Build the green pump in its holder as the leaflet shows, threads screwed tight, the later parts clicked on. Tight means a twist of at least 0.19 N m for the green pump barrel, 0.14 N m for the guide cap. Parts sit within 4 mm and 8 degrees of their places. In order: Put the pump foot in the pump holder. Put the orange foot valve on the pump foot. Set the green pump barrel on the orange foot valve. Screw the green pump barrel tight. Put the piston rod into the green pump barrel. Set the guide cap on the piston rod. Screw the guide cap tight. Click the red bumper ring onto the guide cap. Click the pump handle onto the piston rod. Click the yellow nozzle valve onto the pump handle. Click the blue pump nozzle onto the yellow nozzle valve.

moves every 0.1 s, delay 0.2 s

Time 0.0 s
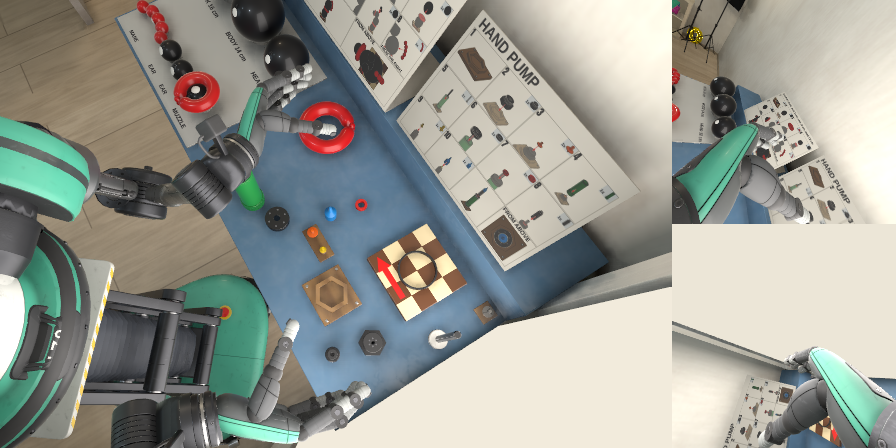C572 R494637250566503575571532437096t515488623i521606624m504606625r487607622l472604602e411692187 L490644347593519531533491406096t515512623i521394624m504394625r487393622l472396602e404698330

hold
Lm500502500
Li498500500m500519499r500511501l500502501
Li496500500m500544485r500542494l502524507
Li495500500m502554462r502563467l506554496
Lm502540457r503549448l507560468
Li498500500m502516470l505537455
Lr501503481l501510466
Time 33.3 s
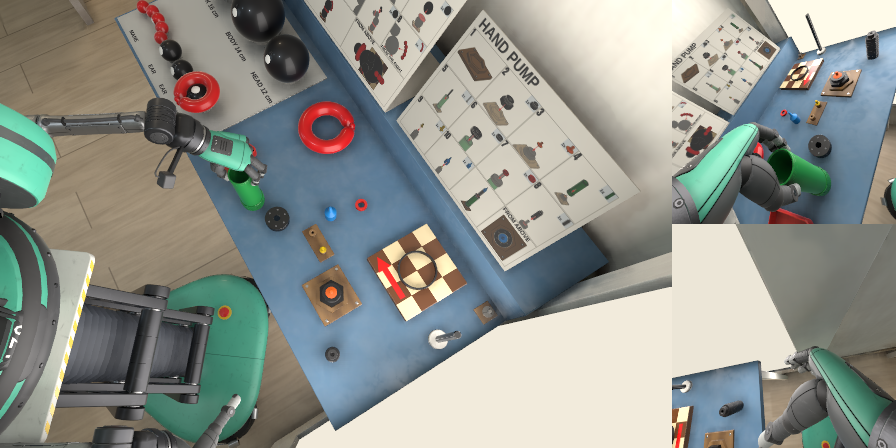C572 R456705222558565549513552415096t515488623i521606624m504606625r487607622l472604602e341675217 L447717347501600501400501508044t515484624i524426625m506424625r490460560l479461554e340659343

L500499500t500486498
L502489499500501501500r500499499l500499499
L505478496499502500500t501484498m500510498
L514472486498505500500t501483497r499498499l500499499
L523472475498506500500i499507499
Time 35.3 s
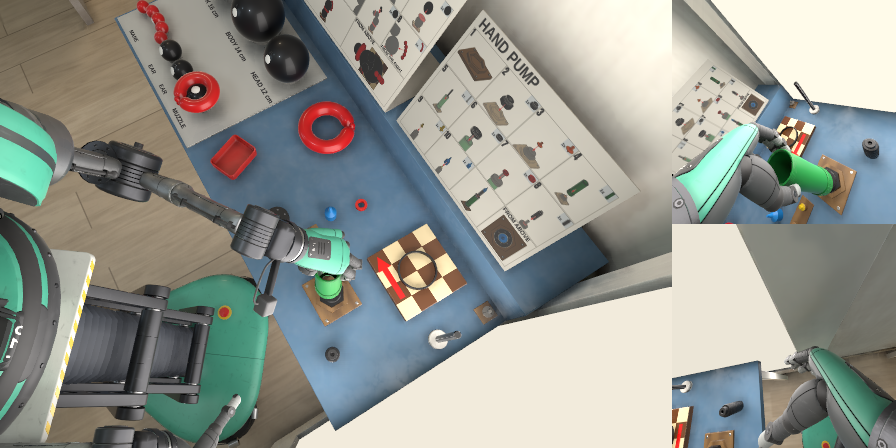C572 R457705222558565549512552415096t515488623i521606624m504606625r487607622l472604602e341675217 L496699289500600501400500502044t515485624i523426625m506424626r490457556l478459551e405682332

L500505501
hold
hold
hold
L499503499
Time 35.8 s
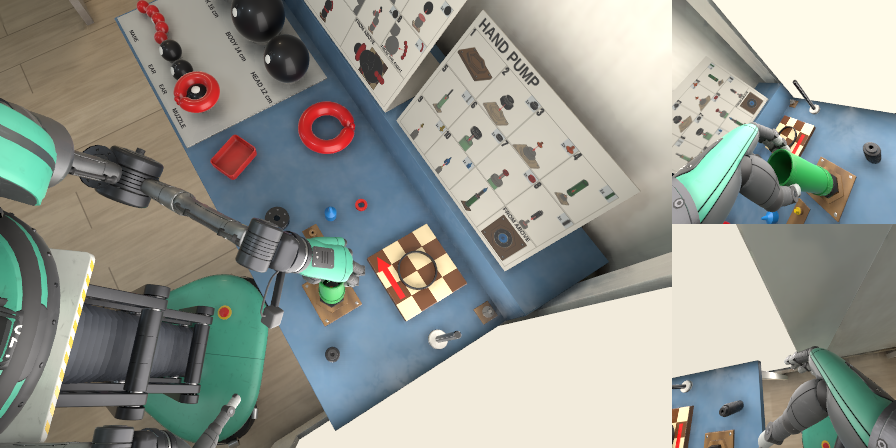C572 R456704222558565549513552415096t515488623i521606624m504606625r487607622l472604602e341675217 L496702289501600501400501500044t515485624i523426625m506424626r490457556l478459551e404682332

L498507499501500499500
L498511499
L499512499
L499510499
L500507500
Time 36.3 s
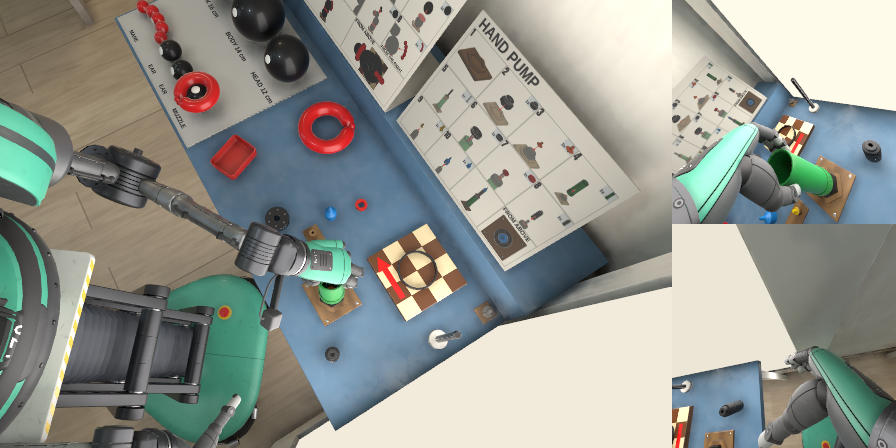C572 R456704222558565549513552415096t515488623i521606624m504606625r487607622l472604602e341675217 L496706289501600502400501500044t515485624i523426625m506424626r490457556l478459551e402683332

L500505500
L500505500
hold
hold
L500501500500513501500
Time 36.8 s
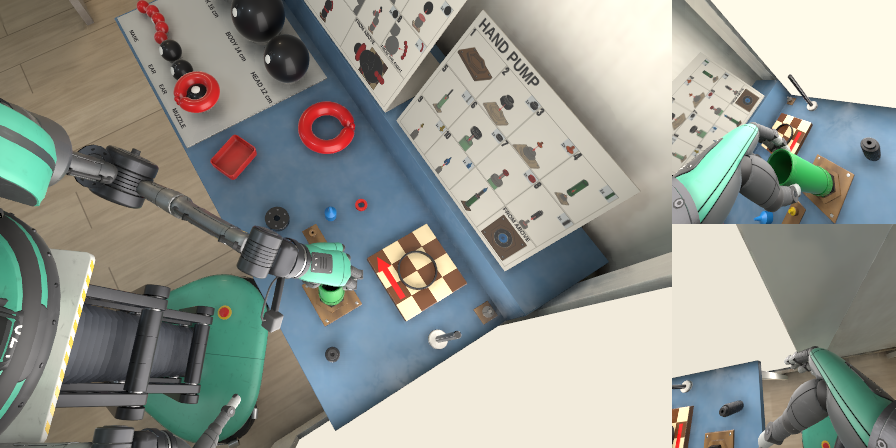C572 R456704222558565549513552415096t515488623i521606624m504606625r487607622l472604602e341675217 L496708288502600502400502500044t515485624i523426625m506424626r490457556l478459551e402683332

L500501500500528501500t500482497m500511497
L499502501500542500500
L499502501500550500500i500508499
L499501501500555501500
L499501501500556501500e528477525
